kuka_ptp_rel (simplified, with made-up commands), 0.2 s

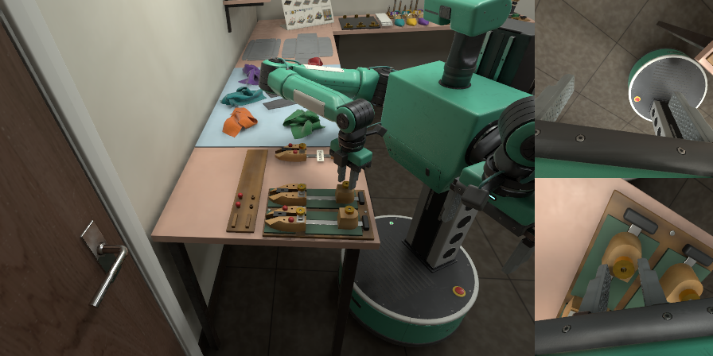R joints 103 16 -86 118 -76 91 -89, 395 26 903, 0 1 -100, -20 98 0, 32. L joints 149 73 -114 117 120 -112 46, 398 400 1058, 0 0 -100, 0 -100 0, 110. Torso joints 454. Base. Camera 828 599 1492, -25 -74 -63, -93 37 -7

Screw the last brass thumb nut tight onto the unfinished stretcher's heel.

R: PTP_REL {A1 -2.15, A2 -0.20, A3 1.76, A4 -0.01, A5 -1.26, A6 1.84, A7 -25.03}
